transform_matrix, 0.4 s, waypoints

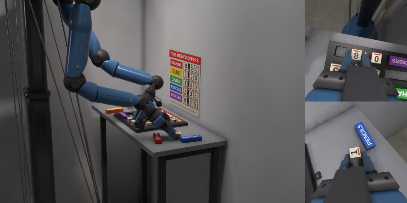R 454 -312 23, 65 -26 -71, -37 -93 0, 39. L 360 -73 36, -51 0 -86, 0 100 0, 29. Base. Camera -440 -1949 663, 42 87 -25, 90 -43 1
right matrix: 0.659 -0.369 0.655 0.454 -0.259 -0.929 -0.263 -0.312 0.706 0.003 -0.708 0.023; gripper: 0.039
left matrix: -0.859 -0.002 -0.512 0.360 -0.001 1.000 -0.002 -0.073 0.512 -0.001 -0.859 0.036; gripper: 0.029
base: 0.000 0.000 0.000

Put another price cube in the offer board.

right matrix: 0.660 -0.369 0.655 0.454 -0.260 -0.929 -0.262 -0.312 0.705 0.003 -0.709 0.023; gripper: 0.024
left matrix: -0.859 -0.002 -0.512 0.360 -0.001 1.000 -0.002 -0.073 0.512 -0.001 -0.859 0.035; gripper: 0.044
